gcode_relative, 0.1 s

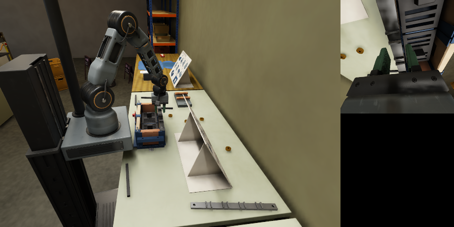R 370 154 145, 0 -1 -100, -99 15 0, 36. Base. Camera 161 -771 682, 24 82 -51, 96 -27 2

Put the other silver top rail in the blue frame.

G91 G1 X0.2 Y-0.1 Z21.7 A0.0 B0.0 C0.0 S45.8
